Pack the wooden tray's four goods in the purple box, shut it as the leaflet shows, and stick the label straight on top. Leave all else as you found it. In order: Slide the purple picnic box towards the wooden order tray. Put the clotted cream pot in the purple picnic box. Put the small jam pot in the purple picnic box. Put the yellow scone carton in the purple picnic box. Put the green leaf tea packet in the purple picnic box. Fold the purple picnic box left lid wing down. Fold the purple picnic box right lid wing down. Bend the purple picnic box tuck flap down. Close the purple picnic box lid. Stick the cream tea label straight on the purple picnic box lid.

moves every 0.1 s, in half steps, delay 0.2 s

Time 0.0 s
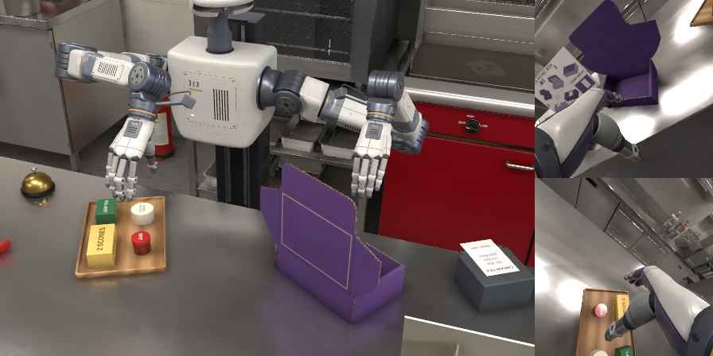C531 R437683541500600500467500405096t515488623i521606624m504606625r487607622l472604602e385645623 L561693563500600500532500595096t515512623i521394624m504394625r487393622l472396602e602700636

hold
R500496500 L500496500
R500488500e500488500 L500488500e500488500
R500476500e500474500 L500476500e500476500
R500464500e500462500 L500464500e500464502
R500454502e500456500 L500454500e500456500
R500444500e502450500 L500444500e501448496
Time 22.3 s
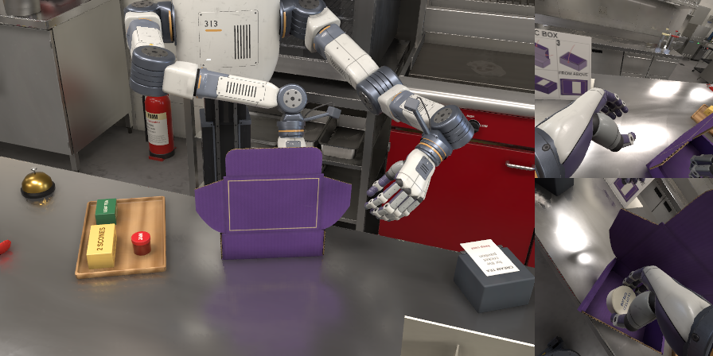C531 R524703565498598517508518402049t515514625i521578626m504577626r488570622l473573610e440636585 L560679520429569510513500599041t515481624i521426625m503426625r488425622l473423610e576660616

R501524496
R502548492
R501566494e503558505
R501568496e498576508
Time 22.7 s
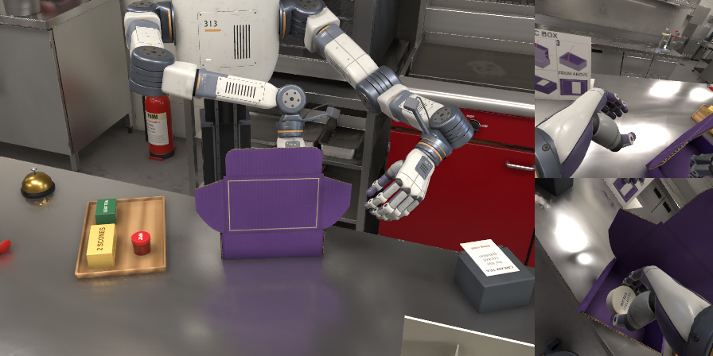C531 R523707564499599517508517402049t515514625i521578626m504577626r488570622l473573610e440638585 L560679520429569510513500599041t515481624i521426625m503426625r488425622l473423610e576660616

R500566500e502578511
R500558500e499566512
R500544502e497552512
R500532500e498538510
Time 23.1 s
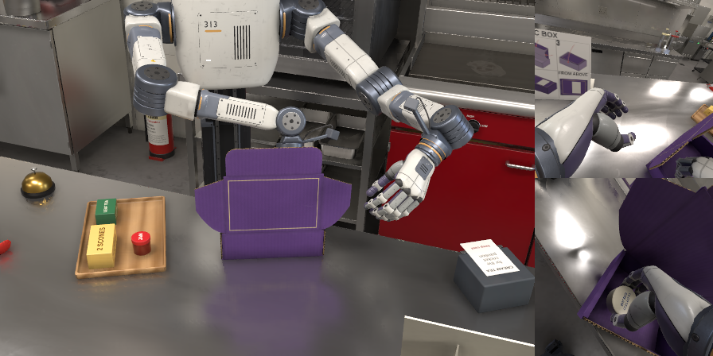C531 R524720563498598517508517402049t515514625i521578626m504577626r488570622l473573610e440653587 L560679520429569510513500599041t515481624i521426625m503426625r488425622l473423610e576660616

R500516500
hold
R500500500
hold
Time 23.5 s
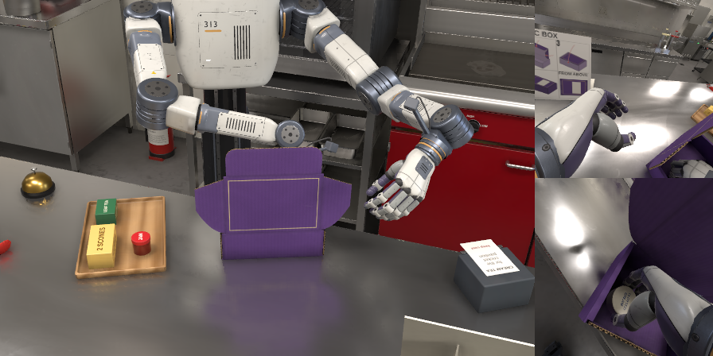C531 R524726563499599517508517402049t515514625i521578626m504577626r488570622l473573610e440658588 L560679520429569510513500599041t515481624i521426625m503426625r488425622l473423610e576660616

hold
Rt500506500i500496500m500498500
Rt501500500i500499500m500499500
Rt500498500i500502500m500502500r500502500l500502500
R500502500t500496500i500504500m500504500r500505500l500505500
Rt500494500i500508500m500509500r500514500l500514500
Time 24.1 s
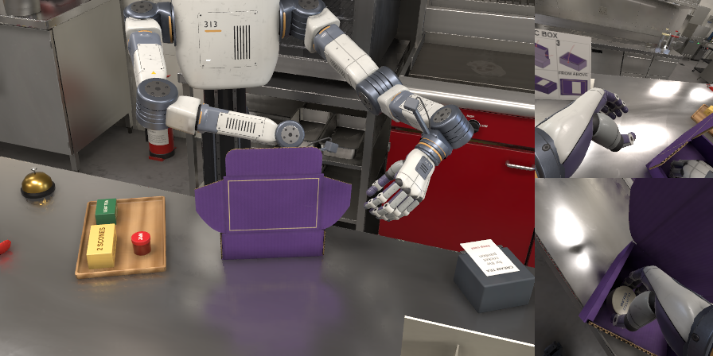C531 R524726563499599517508517402051t515512625i521578626m504578626r488570622l473573610e440658588 L560679520429569510513500599041t515481624i521426625m503426625r488425622l473423610e576660616

Rl500511500
Rt500498500m500504500r500510500
Rt500501500i500500499l500503499
R500486500
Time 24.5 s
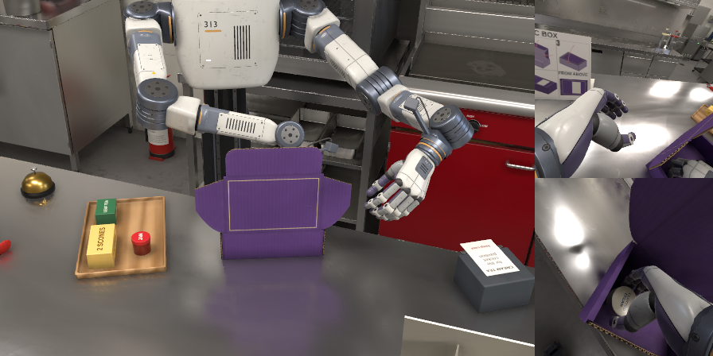C531 R524726563499599517508517402065t515506625i521586626m504586626r488583622l473585610e440658588 L560679520429569510513500599041t515481624i521426625m503426625r488425622l473423610e576660616

R500464500
R500438498l500501500
R500416498
R500414500
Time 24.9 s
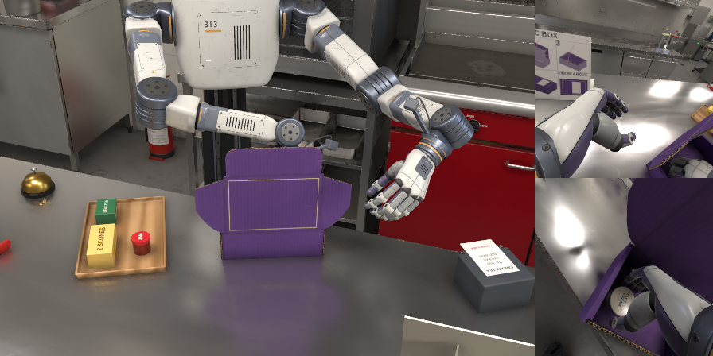C531 R524721563499599517508517402063t515508625i521585625m504586626r488586622l473588609e439654587 L560679520429569510513500599041t515481624i521426625m503426625r488425622l473423610e576660616

R500432500
R500458500
R500480500
hold
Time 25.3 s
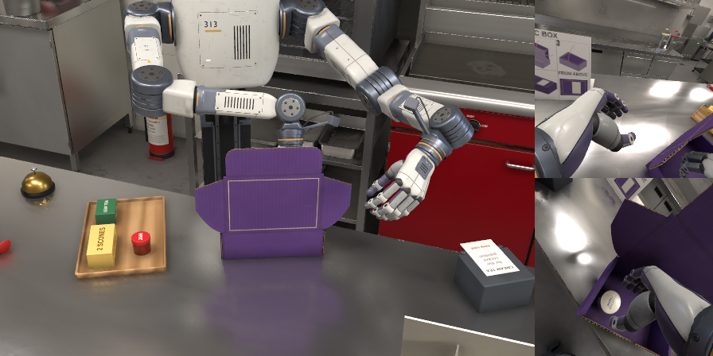C531 R524706563499599517508517402063t515508625i521585625m504586626r488586622l473588609e439647585 L560679520429569510513500599041t515481624i521426625m503426625r488425622l473423610e576660616

hold
hold
R481494512t500499500i500502501m500501500r500502500l500501500
R457486525
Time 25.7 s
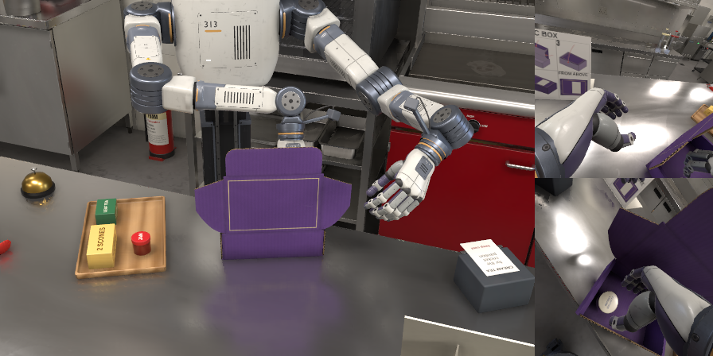C531 R524704563499599517508517402063t515508625i521585625m504586626r488586622l473588609e439646585 L560679520429569510513500599041t515481624i521426625m503426625r488425622l473423610e576660616

R431476537500498500500i500501500l500501500
R414474541e414496492
R401482526502498500500
R396492506502498500500
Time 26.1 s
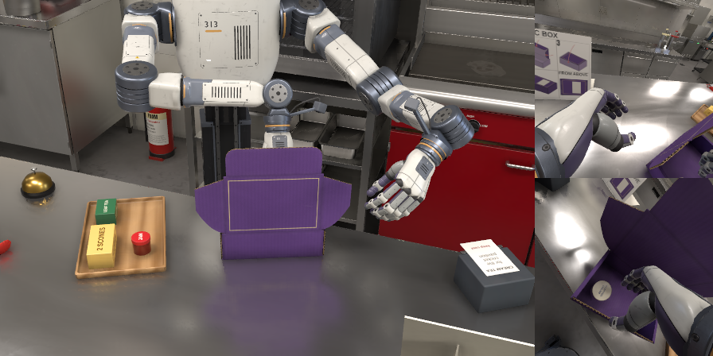C531 R511700570499599517509517402065t515507625i521587625m504587626r488588622l472590609e426645583 L560679520429569510513500599041t515481624i521426625m503426625r488425622l473423610e576660616

R397504482
R401512466501496502500
R401516458
R402516456
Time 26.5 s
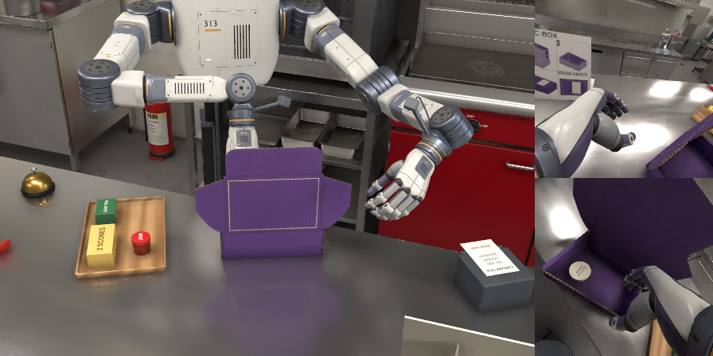C531 R490700568498599517510517402065t515507625i521587625m504587626r488588622l472590609e405644585 L560679520429569510513500599041t515481624i521426625m503426625r488425622l473423610e576660616

R402518456500498500500
R402518456
R402516456500498500500
R402516454500498500500
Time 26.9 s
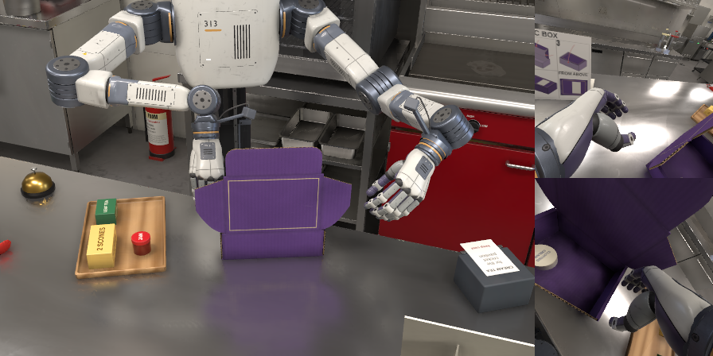C531 R470704559498598517512517402065t515507625i521587625m504587626r488588622l472590609e386644591 L560679520429569510513500599041t515481624i521426625m503426625r488425622l473423610e576660616

R402516454500498500500
R402516456500498500500
R404516456500498500500
R409516458
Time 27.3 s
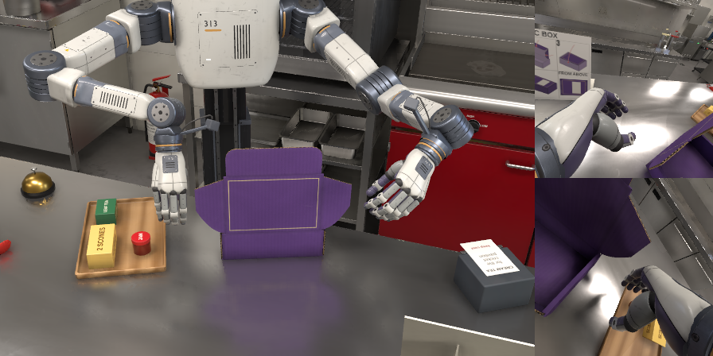C531 R450707549497598517513518402065t515507625i521587625m504587626r488588622l472590609e372644599 L560679520429569510513500599041t515481624i521426625m503426625r488425622l473423610e576660616

R426512466500498500500
R448508475
R472504487
hold
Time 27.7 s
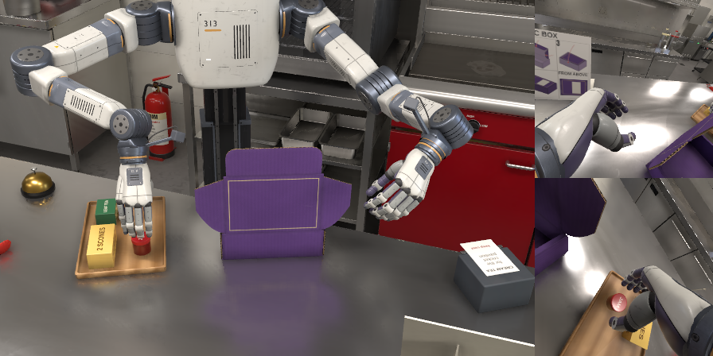C531 R435710542497598518515518403065t515507625i521587625m504587626r488588622l472590609e364644605 L560679520429569510513500599041t515481624i521426625m503426625r488425622l473423610e576660616

hold
hold
R498522500t500502500i499498500m500499499r500496500l500496500
R495542497t500512499i499493500m500496499
R494556499t500504500i500497500m500499500r500496500
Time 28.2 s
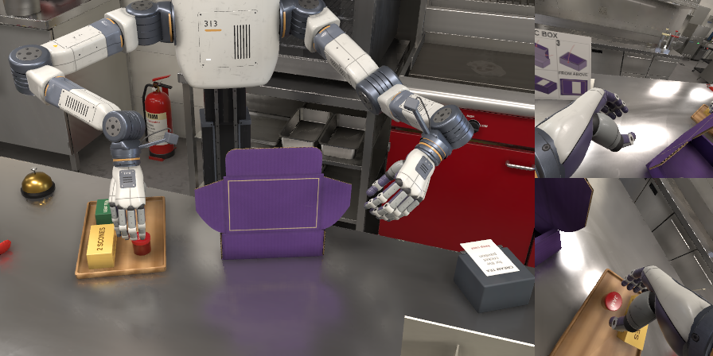C531 R433710541497598517515518403065t515507625i521587625m504587626r488588622l473589609e364644605 L560679520429569510513500599041t515481624i521426625m503426625r488425622l473423610e576660616

R495552497t500514499i500491500m500495500
R496548499t500497500i500501500m500499500
R498536500m500499500
R500522500t500492500
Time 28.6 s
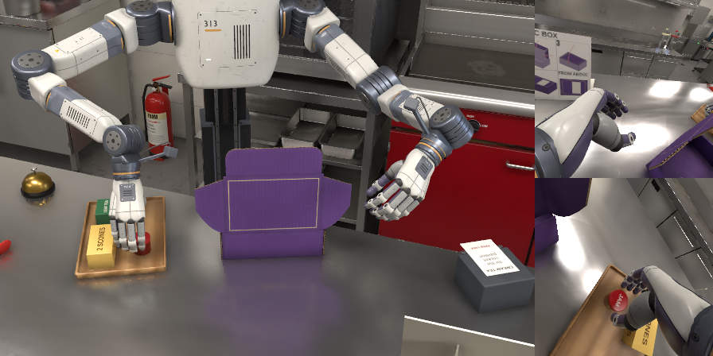C531 R432721541497598518515518403049t515517624i521579625m504583625r488583622l473586609e365649605 L560679520429570510513500599041t515481624i521426625m503426625r488425622l473423610e576660616

Rt500496500i500501500
R500500500t500499500
hold
hold
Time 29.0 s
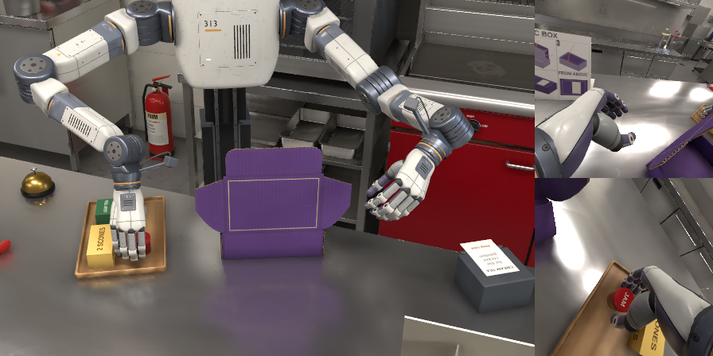C531 R432725541497598517515518403057t515511624i521583625m504583625r488583622l473586609e365650605 L560679520429569510513500599041t515481624i521426625m503426625r488425622l473423610e576660616

hold
Rt500506500i500494500m500494500r500494500l500494500
Rt500512500i500488500m500488500r500488500l500488500
Rt500512500i500488500m500488500r500488500l500488500
Rt500506500i500497500m500497500r500494500l500494500
Rt500506499i500497499m500501499r500497500l500497500
Rt501517496i500491498m500499499
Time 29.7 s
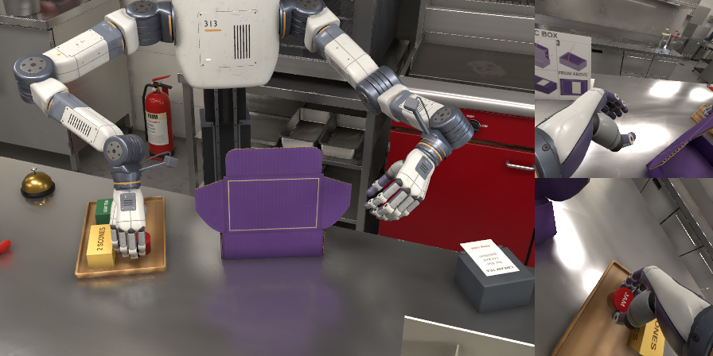C531 R432724541497598517515518403038t515519625i521574626m504572625r488572622l473574609e365650605 L560679520429569510513500599041t515481624i521426625m503426625r488425622l473423610e576660616

Rt502527492i500485496m500494498
Ri499484496
R500496500t503526492i499480495m500492498r500497500l500497500
R500474498i499479495
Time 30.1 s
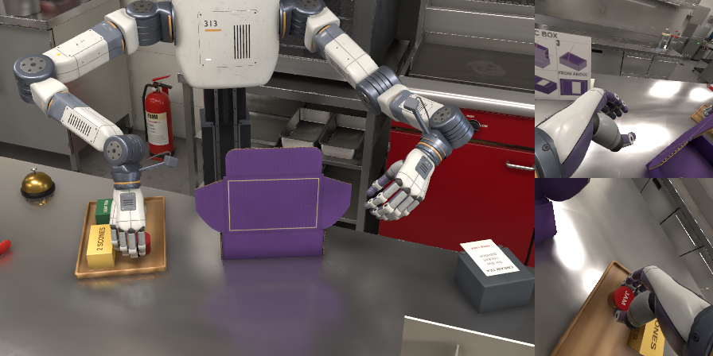C531 R432724541497598517515518403034t514524623i521575625m504571624r488570622l473572609e365650605 L560679520429569510513500599041t515481624i521426625m503426625r488425622l473423610e576660616

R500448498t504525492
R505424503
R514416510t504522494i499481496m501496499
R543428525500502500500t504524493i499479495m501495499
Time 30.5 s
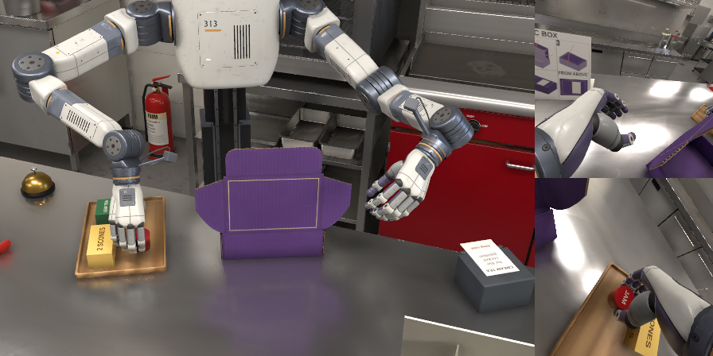C531 R432718541497598517515518403033t514524623i522574625m504569624r488567622l473569609e364646606 L560679520429569510513500599041t515481624i521426625m503426625r488425622l473423610e576660616

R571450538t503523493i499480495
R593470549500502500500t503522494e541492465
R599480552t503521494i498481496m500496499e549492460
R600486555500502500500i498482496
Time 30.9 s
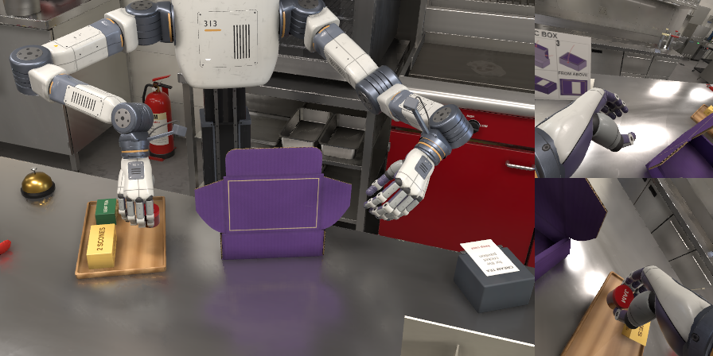C531 R445704548498599517513517402033t515524624i522574626m504569625r488567622l473569609e368643602 L560679520429569510513500599041t515481624i521426625m503426625r488425622l473423610e576660616

R598486554502502500500t503520495
R598486556502502500500t503519495
R598486554500502500500
R602486555500502500500t502519495i499483496m500497499
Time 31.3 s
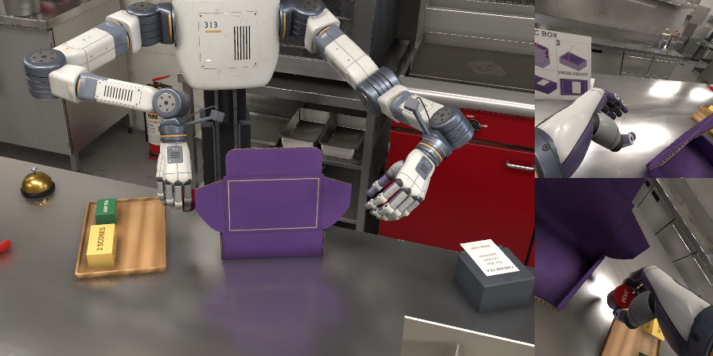C531 R462702558498598517512517402033t516524624i521574626m504569625r488567622l473569609e381643593 L560679520429569510513500599041t515481624i521426625m503426625r488425622l473423610e576660616

R602488553
R604492539502504500500
R606498519
R607510493500502498500
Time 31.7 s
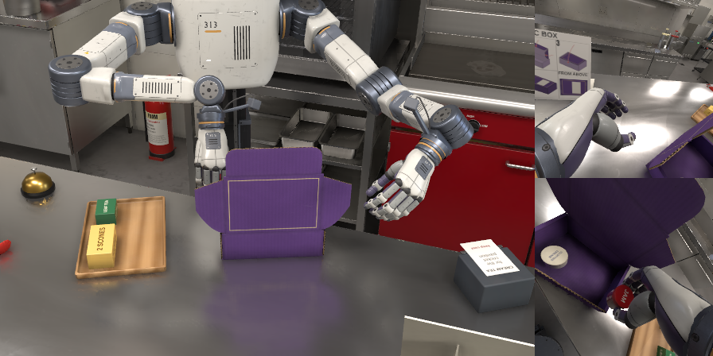C531 R483699569498598517511518402033t516524624i521574626m503569624r488567622l473569609e400643586 L560679520429570510513500599041t515481624i521426625m503426625r488425622l473423610e576660616

R600518470499502498500
R579518463
R555514470500502500500
R527508484
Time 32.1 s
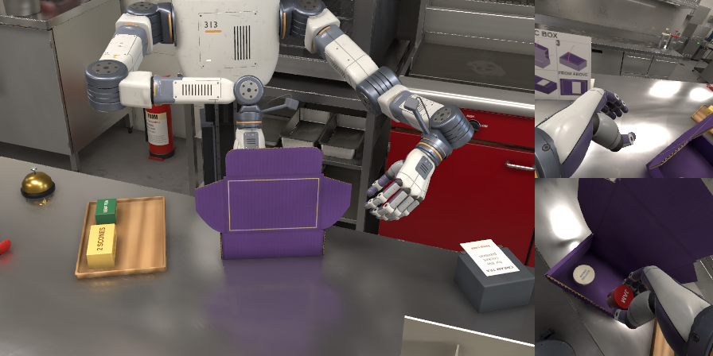C531 R504701567499598518508518402033t516524624i521574626m503569624r488567622l473569609e420645583 L560679520429569510513500599041t515481624i521426625m503426625r488425622l473423610e576660616

hold
R498500500
hold
hold
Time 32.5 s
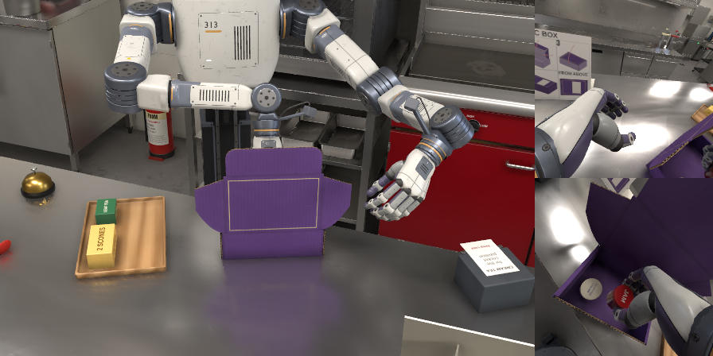C531 R509703564498598518508518402033t516524624i521574626m503569624r488567622l473569609e424645583 L560679520429569510513500599041t515481624i521426625m503426625r488425622l473423610e576660616

R492522498
R486546497
R488566499
R494568499
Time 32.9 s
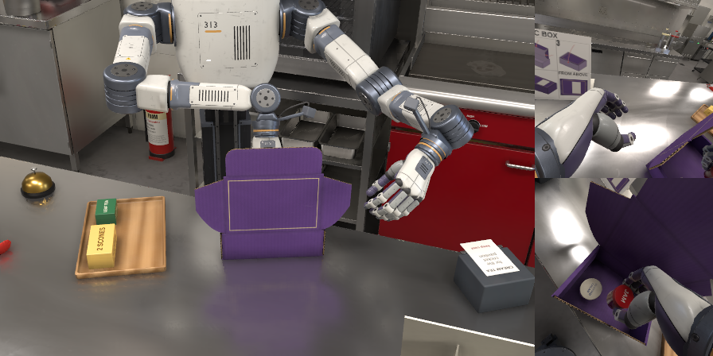C531 R508707564498598518508518402033t516524624i521574626m503569624r488567622l473569609e423648584 L560679520429569510513500599041t515481624i521426625m503426625r488425622l473423610e576660616

R498566501t501519495i499482496m501497499
R500556500
R500544500
R500532500
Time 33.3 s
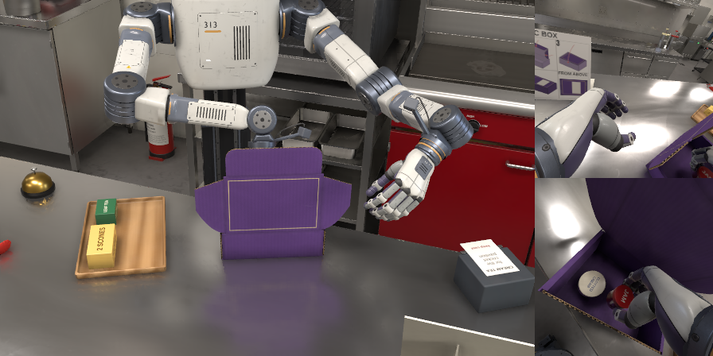C531 R507719564498598518508518402033t515524624i521574626m504569624r488567622l473569609e423654585 L560679520429569510513500599041t515481624i521426625m503426625r488425622l473423610e576660616

R498516500
R500506500
hold
hold
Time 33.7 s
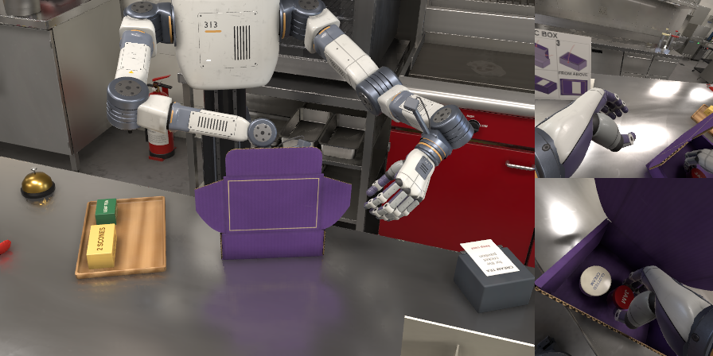C531 R507724563499598518508518402033t515523624i521574626m504569624r488567622l473569609e424656585 L560679520429570510513500599041t515481624i521426625m503426625r488425622l473423610e576660616

R500504500500500500500
hold
hold
Rt501510498i500492499m500499500
Rt501500500i500499500m500499500
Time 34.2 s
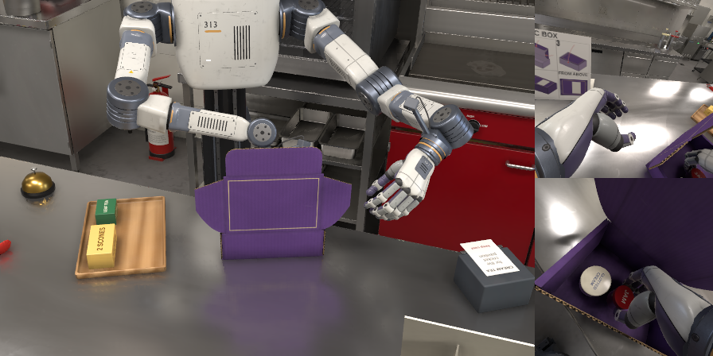C531 R507724563499599517508517402033t515523624i521574626m504569624r488567622l473569609e424656585 L560679520429570510513500599041t515481624i521426625m503426625r488425622l473423610e576660616

Rt500498500i500502500m500502500r500502500l500502500
Rt500497500i500504500m500505500r500505500l500505500
Rt500493500i500508500m500510501r500510500l500513500
Rt500492500r500510500
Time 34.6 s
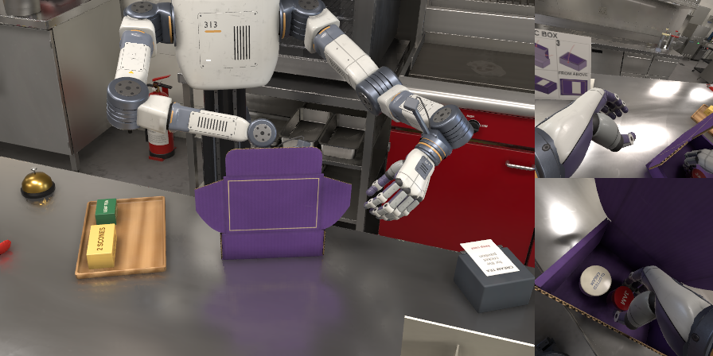C531 R507725563499598517508517402039t515520624i521576626m504571624r488569622l473571609e424656586 L560679520429569510513500599041t515481624i521426625m503426625r488425622l473423610e576660616

Rt500495500i500502500r500508500
Rm500502500
R500486500
R500464500
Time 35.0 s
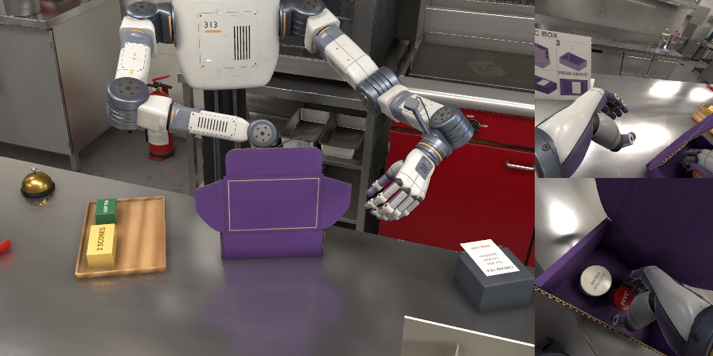C531 R507725563499598517508517402052t515513624i521581626m504579625r488580622l473582609e424656585 L560679520429569510513500599041t515481624i521426625m503426625r488425622l473423610e576660616

R500436500
R498416500
R500414500e496460493
R500434500e499472496
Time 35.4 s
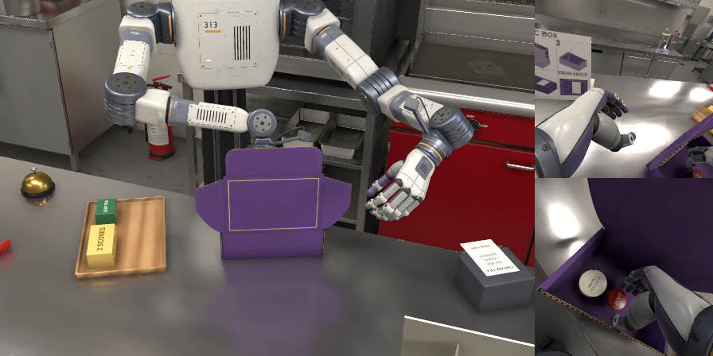C531 R507713563499598517508517402052t515513624i521580626m504580625r488580622l473582609e422650584 L560679520429569510513500599041t515481624i521426625m503426625r488425622l473423610e576660616

R500458500
R500482500
hold
hold
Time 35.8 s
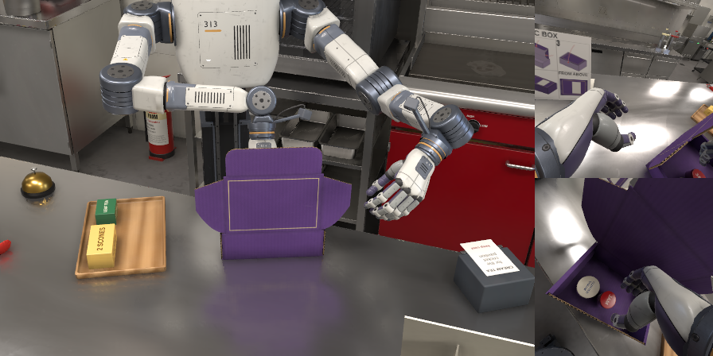C531 R507704564499598517508517402052t515513624i521580626m504580625r488580622l473582609e422646583 L560679520429569510513500599041t515481624i521426625m503426625r488425622l473423610e576660616

hold
Re500484498
Re505452495
Re512428495
Re515422497 Le500502500
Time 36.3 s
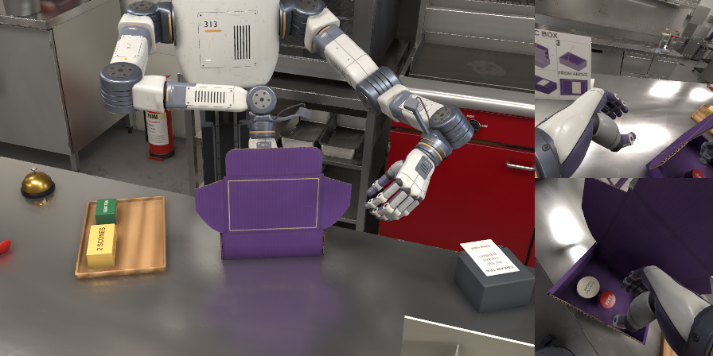C531 R507704564499598517508517402052t515513624i521580626m504580625r488580622l473582609e422642583 L560679520429569510513500599041t515481624i521426625m503426625r488425622l473423610e576660616

Re518422502
Re525420506
Rt500497500i500503499m500504500r500504500l500503500e526422510
R489484504506500493500t500487500i500513499m500514500r500514500l500510499e492440508
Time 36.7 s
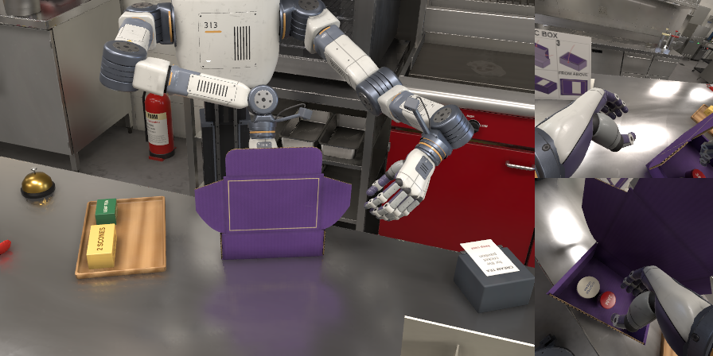C531 R507704564499598517508517402052t515513624i521580626m504580625r488580622l473582609e426626583 L560679520429569510513500599041t515481624i521426625m503426625r488425622l473423610e576660616

R472464512512500484500i500512500
R453436524521502474500
R440416537527502465500r500502499l500503499
R437400549528502459500
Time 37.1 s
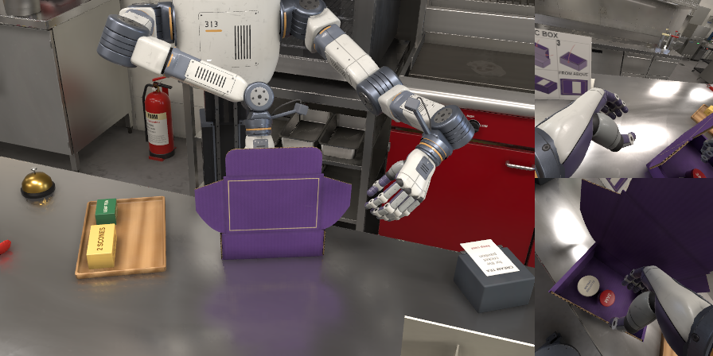C531 R504699565506597523509522403075t515502624i521592625m504592625r488593622l472592608e417617585 L560679520429569510513500599041t515481624i521426625m503426625r488425622l473423610e576660616

R441396558529504458500l500502499
R451398558529506458500
R460402554529508458500
R468406546527510457500e404510549
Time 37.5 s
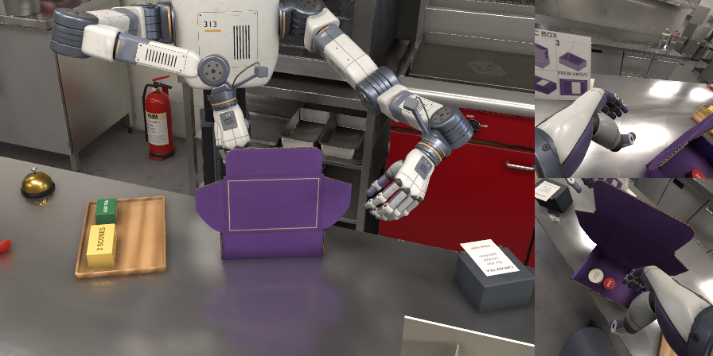C531 R493679576533586540515537408078t515500624i521593626m504593625r488594621l473593608e388615591 L560679520429569510513500599041t515481624i521426625m503426625r488425622l473423610e576660616

R475410537527512457500
R482412522527514457500
R490416508527514457500
R495420488524516459500
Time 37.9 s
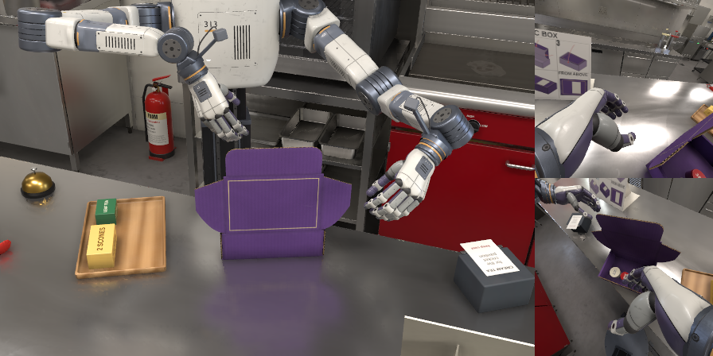C531 R488658586559563550521548415078t515500624i521593626m504593625r488594621l473592608e370618601 L560679520429569510513500599041t515481624i521426625m503426625r488425622l473423610e576660616

R497422470524520459500
R497426452522522458500e477518517
R496430439522524460500
R493436424522526460500
